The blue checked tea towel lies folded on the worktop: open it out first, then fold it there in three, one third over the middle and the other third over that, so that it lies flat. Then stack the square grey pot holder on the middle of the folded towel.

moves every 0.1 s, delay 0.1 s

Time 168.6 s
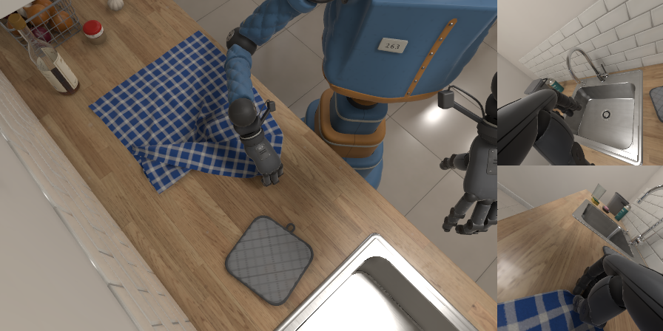C568 R517746342502600498555497417000t518544619i525560623m506561622r486562621e498719435 L594659295500600499507501600096t517513622i529395624m506393625r482393621e667639343

Rt501505499i500494499m500497500r500497500
Rt502515494i499489497m500494499
Rt504526486i499483493m500491497
Rt504527485i498481492m500491497r500498500
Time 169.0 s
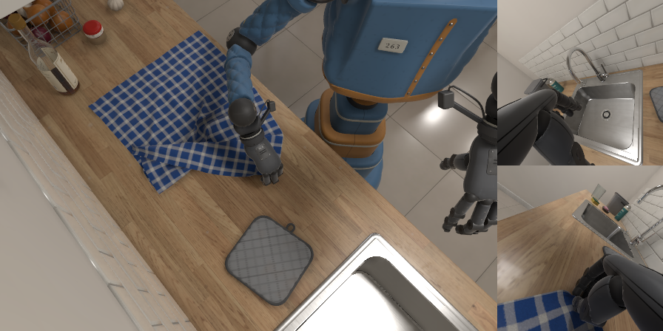C568 R518746342502600498555497417000t518544620i525558623m506558623r486558621e498719435 L594659295500600499507501600096t517513622i529395624m506393625r482393621e667639343

Rt505527484i498480491m500491496r500497500
hold
Rt505527484i498479491m500490496r500498500
hold
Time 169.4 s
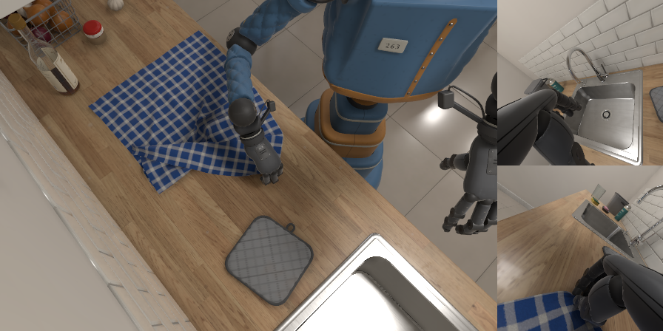C568 R518746342502600498555497417000t517546620i524558623m506557623r487555621e498719435 L594659295500600499507501600096t517513622i529395624m506393625r482393621e667639343

Rt505528484r500499500
Ri498479490m500489495r500498500
Rt505529483
Ri498478490
Rm500488495
hold
Rr500499500
Rt506530482
hold
Rm500487494
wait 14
R501493502
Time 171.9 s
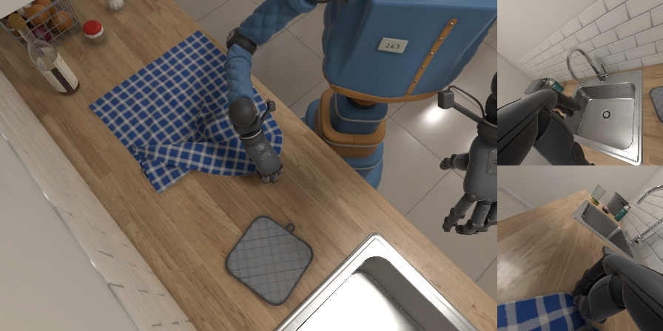C568 R518746342502600498555497417000t517547620i524556624m506557624r487552621e498718435 L594659295500600499507501600096t517513622i529395624m506393625r482393621e667639343

R501485502
R501479505500501501500
R502476510i498478489
R503474515500502500500e496497504
